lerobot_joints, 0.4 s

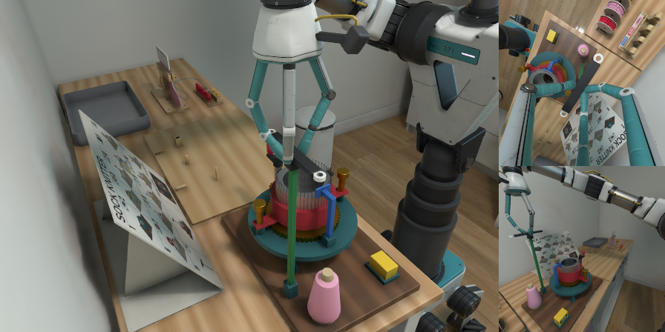R joints 124 3 -94 52 -66 105 -125, 590 94 344, -3 1 -100, 100 -8 -3, 12, tips 0 -18 198, 5 8 196, -5 8 196. Torso joints 255. Base. Camera 863 452 648, -41 -70 -58, -85 53 -5
{"j1.pos": 124.0, "j2.pos": 3.4, "j3.pos": -94.1, "j4.pos": 51.8, "j5.pos": -65.6, "j6.pos": 104.8, "j7.pos": -124.5, "grip.pos": 7, "thumb_x.pos": 0.0, "thumb_y.pos": -18.0, "thumb_z.pos": 198.2, "index_x.pos": 4.7, "index_y.pos": 8.0, "index_z.pos": 196.5, "middle_x.pos": -4.6, "middle_y.pos": 8.0, "middle_z.pos": 196.2, "t1.pos": 254.7, "forward.pos": 0.0, "left.pos": 0.0, "turn_left.pos": 0.0}

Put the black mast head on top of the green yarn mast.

{"j1.pos": 123.6, "j2.pos": 3.7, "j3.pos": -94.2, "j4.pos": 52.3, "j5.pos": -65.8, "j6.pos": 104.4, "j7.pos": -124.3, "grip.pos": 0, "thumb_x.pos": 0.0, "thumb_y.pos": 2.8, "thumb_z.pos": 191.2, "index_x.pos": -9.4, "index_y.pos": -7.0, "index_z.pos": 188.4, "middle_x.pos": 10.1, "middle_y.pos": -6.1, "middle_z.pos": 187.9, "t1.pos": 254.7, "forward.pos": 0.0, "left.pos": 0.0, "turn_left.pos": 0.0}
